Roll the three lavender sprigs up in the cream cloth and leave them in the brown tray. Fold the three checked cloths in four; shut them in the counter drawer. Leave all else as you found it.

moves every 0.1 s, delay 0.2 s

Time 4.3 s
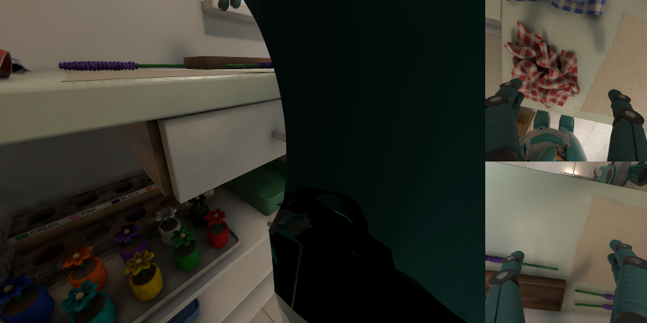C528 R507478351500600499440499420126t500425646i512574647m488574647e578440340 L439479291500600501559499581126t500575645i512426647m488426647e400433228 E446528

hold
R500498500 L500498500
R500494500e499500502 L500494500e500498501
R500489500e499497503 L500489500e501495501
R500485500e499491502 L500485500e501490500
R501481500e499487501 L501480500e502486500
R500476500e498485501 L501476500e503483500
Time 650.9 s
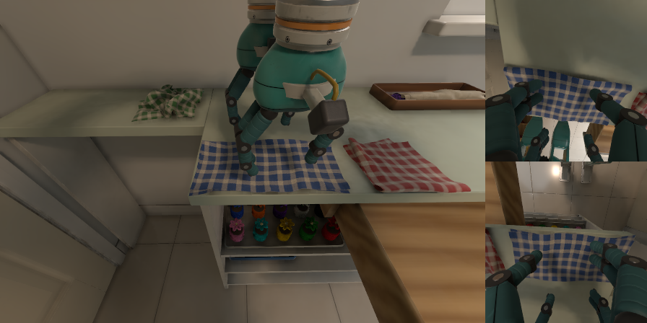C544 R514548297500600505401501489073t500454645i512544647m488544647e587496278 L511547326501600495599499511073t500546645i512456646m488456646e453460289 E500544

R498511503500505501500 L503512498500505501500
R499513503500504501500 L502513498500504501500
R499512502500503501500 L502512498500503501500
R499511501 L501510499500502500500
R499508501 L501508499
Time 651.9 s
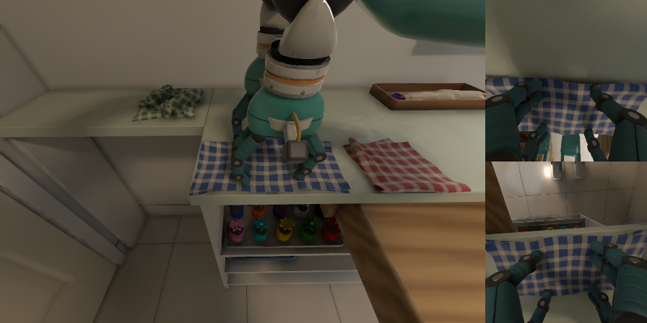C544 R512558299498600505400498500073t500454645i512544647m488545647e586502275 L513557324498600495600502500073t500546645i512455646m488455646e458468288 E500544

L500503500
R500502500 L500502500
Ri500501500
hold
hold
Rt500505500i500497500m500497500 L499502500500500501500t500496500i500504500m500503500
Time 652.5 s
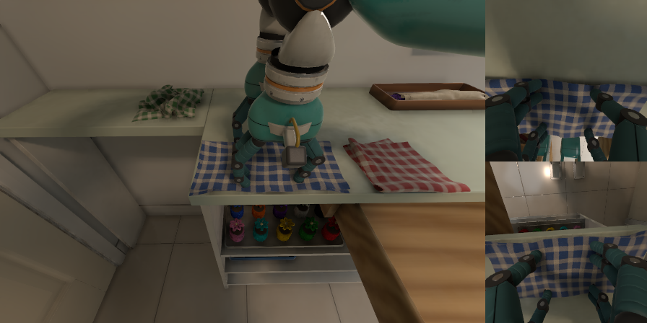C544 R512559299498600505400498500073t500454645i512544646m488545647e586503275 L513558324499600495600501500073t500546645i512455646m488455646e459469288 E500544

Rt500515499i500489500m500489499 Lt500486499i500511500m500511500
Rt500525496i500481498m500481498 Lt500475496i500519498m500519498
R500502500500501500500t500530493i500476496m500477496 Lt500470493i500523496m500523496
Rt500526493i500476496m500478496 Lt500473492i500523495m500522495
R501500501501500500500t500516496i500483497m500484497 L501500500500500501500t500484496i500517497m500516497
Rt500505501i500491500m500492500 Lt500495501i500508500m500508500
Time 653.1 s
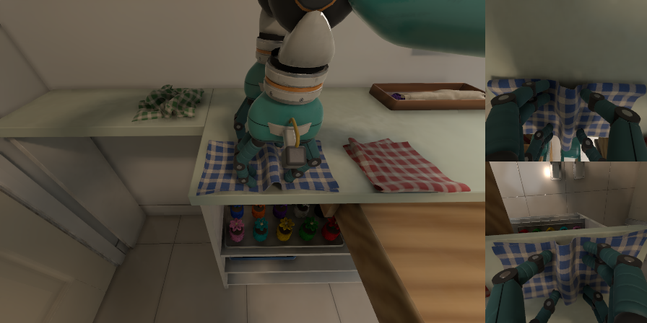C544 R512560299498600505400498500036t500475642i512529645m488529645e586503275 L512559324498600495600502500037t500525642i512471645m488471645e458469288 E500544

R500500500500500501500t500499503i500497501 L500500500500500501500t500502504i500502502m500502502
Rt500494504i500502502m500502502 Lt500506504i500497502m500497502
R500500500t500491504i500506503m500506503 Lt500509505i500494503m500494503
Rt500488504i500509503m500508503 Lt500511504i500492503m500492503
R500500500500500501500t500494503i500505502m500504502 L500500500500500501500t500506503i500495502m500496502
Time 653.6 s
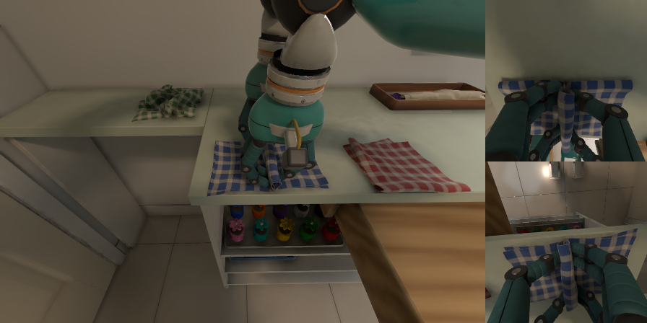C544 R512560299497600505400497501010t500488641i512514643m488515643e586503275 L512559324497600495600503500011t500513641i512485644m488485644e460469288 E500544

Rt500496502i500503502 Lt500500501i500500501m500501500
Rt500504500i500496500m500496499 Lt500494499i500506499m500506499
Rt500512496i500489497m500489497 Lt500486495i500512496m500512496
Rt500521491i500482494m500482494 L500502500500500501500t500478490i500518493m500518493
R500502500500500501500t500522490i500482493m500482493 Lt500480491i500517494m500517494
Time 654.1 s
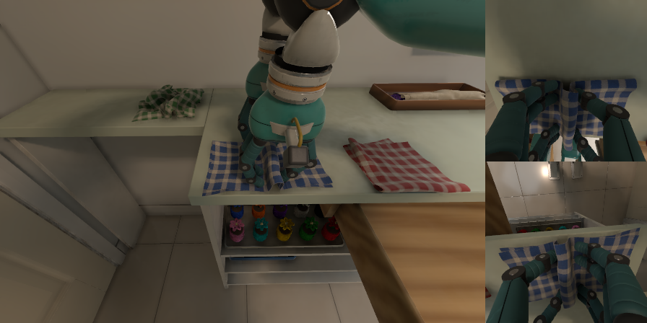C544 R512559299496600505400496501022t500481644i512520646m488520646e587503275 L513558325496600495600504500020t500518644i512481646m488481646e460469287 E500544

Ri500486495m500486495 Lm500513496
Rt500513495 Lt500490496
Rt500513494m500487495 L500500500500500501500t500489495i500511496m500512496
R500501500500500501500t500514493i500487495m500486494 Lt500488494
Rt500515492i500486494m500485493 Lt500487494i500512496m500513495
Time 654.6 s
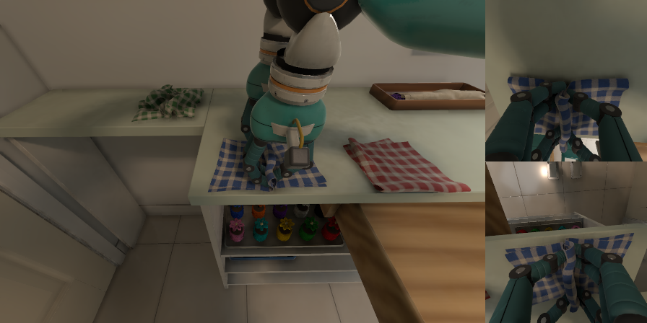C544 R512560299495600505400495501000t500493640i512509643m488510644e587503274 L513559324495600495600505500000t500505640i512492643m488491643e461469287 E500544

L500501500500500501500t500486493i500513495m500514494
R500501499500500501500m500485494 Lt500485492
Ri500486494 Lt500484492i500514494m500515494
Lm500515493
Rm500484493 Lt500484491
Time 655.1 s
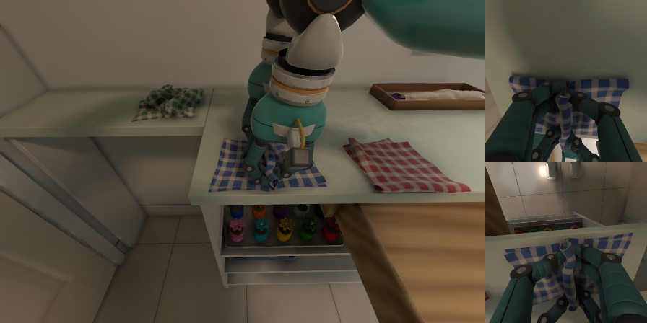C544 R512560299494600505400493501000t500494641i512509644m488510644e588503274 L513559324493600495600507500000t500504641i512492644m488491644e462470287 E500544

Rt500516492i500486494 Li500515493m500516493
Lt500484491
hold
Ri500485494
hold
R500500500t500516491 L500501501
R500498500i500485493m500483493 L500498501
R500494500t500517491 L500495500
R500490500 L500490500
R500487500m500483492 L500487500t500483490i500516493m500516492
R500486500500500499500i500484493 L500486500
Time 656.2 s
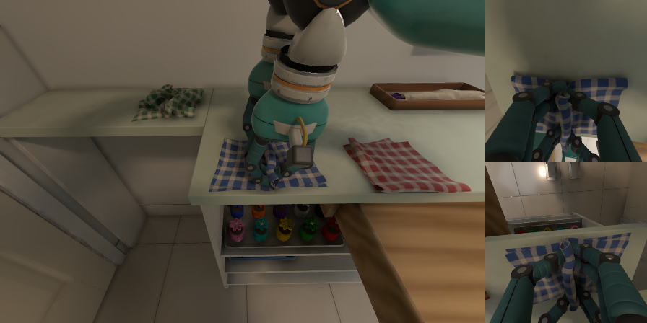C544 R512558299493600505400493501000t500494642i512509645m488510645e588503274 L513558324493600495600507500000t500504642i512492645m488492645e461469287 E500544

R500485500 L500485500500500499500
R500485500500500499500 L499485501
R500485500t500518490 L499486501
R500486500500500499500 L500486500500500499500
R500486499500499499500i500484492 L500485500
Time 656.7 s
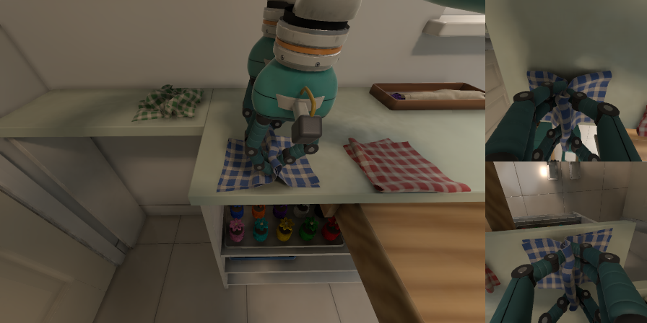C544 R513551299494600506400494501000t500494642i512509645m488510645e588499276 L513550324494600495600506500000t500504642i512493645m488492645e459463288 E500544

R500486499499499499500 L499486500499499499500
R500485500500499499500 L499486500499498499500
R500485500500499499500 L499485500500498498500
R500485500500498498500 L499485500
R501487500500498498500e498487505 L499487500500498499500e497489499
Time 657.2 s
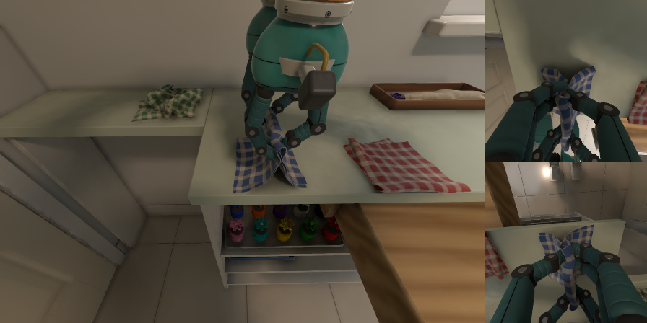C544 R513543299496600505400496499000t500494642i512509645m488510645e587495278 L512542324496600495600504501000t500504642i512493645m488492645e456458288 E500544

R501488499500497498500e500485506 L499488500500497499500e496489499
R501489500500497498500e500484505 L499489501500497498500e494492500
R501492500499497499500e500486505 L498492500500497498500e494495500
R501493500500496499500 L498492500500496498500
R502494500500494498500 L498494499500494498500
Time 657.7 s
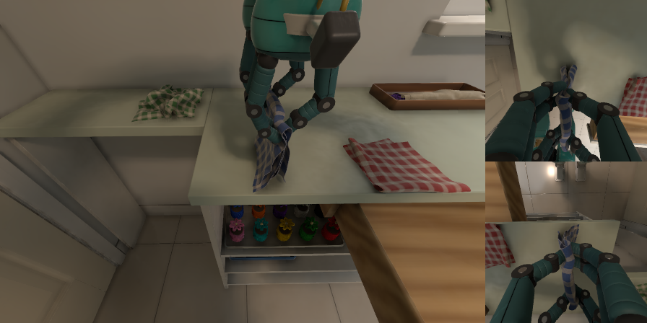C544 R513536299499600506400500495000t500494642i512509645m488510645e586488281 L512535324499600495600501505000t500504642i512493645m488492645e453453288 E500544

R503494500500492498500 L496495498500492498500
R504494501501490498500 L495495498500490498500
R504495501502488497500 L495496497500488497500
R505495501501486497500 L494495496500486497500
R505496501501485498500 L493495495500485497500m500516492
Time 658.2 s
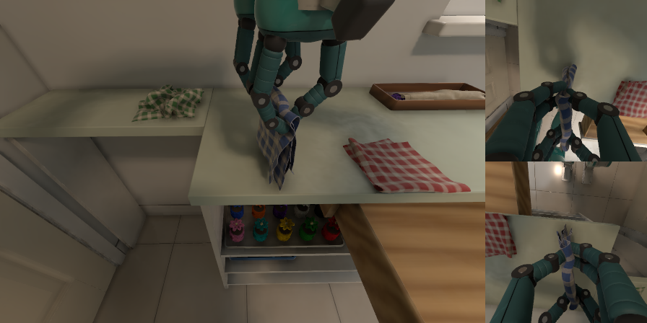C544 R515532299501600506402503482000t500494642i512509645m488510645e587484282 L510531323504600496598497518000t500504642i512493645m488492645e448449288 E500544

R505496501502485498500m500482492 L494496495500485498500
R504498500501490498500 L497498497500490499500
L499500499
R500500500500500500500
Ri500483492
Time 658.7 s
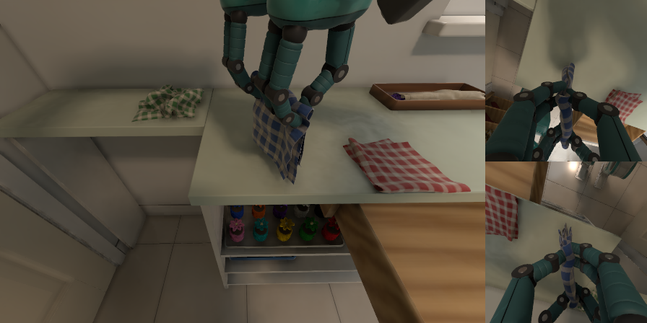C544 R517530300504599509409507458000t500494642i512509645m488509646e589481282 L508529321509600498591493542000t500504642i512493645m488492645e442445288 E500544

hold
hold
hold
R503499501501493499500 L497499497500493498500
R505498501502486498500 L495497495501486497500
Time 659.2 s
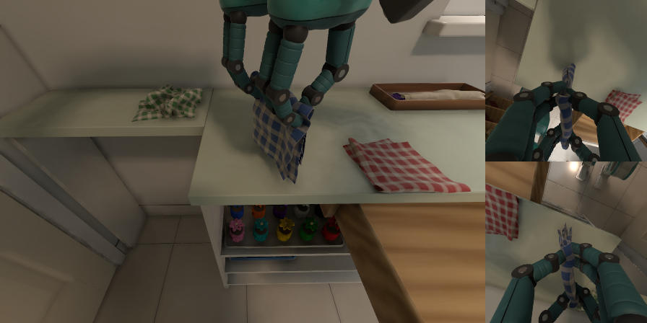C544 R517530300504599509409507458000t500494642i512509645m488509646e589481282 L508529321509600498591493542000t500504642i512493645m488492645e442445288 E500544

R505497501502484497500 L494497494501484497500
R504498501502484497500 L495498494501484497500
R504499502502485498500 L495498495501485498500
R504499502502486498500 L496499496501486498500
R504499501502487498500 L497500496501487498500e496489496
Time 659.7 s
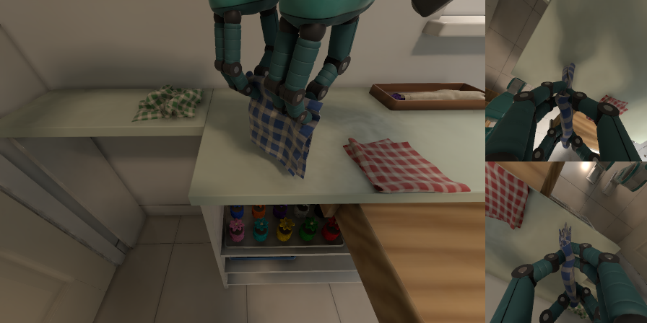C544 R519529300505599513421512440000t500494642i512508645m488509646e590479282 L506528319514599502579488561000t500504642i512493645m488492645e436441287 E500544

R503500501502488498500 L497500495501488498500
R502500502503488498500 L497499494502488498500
R502500502503487498500 L497500494503488498500
R502499502503487498500 L498500495503488498500
R503500503503487498500 L498500494503487498500
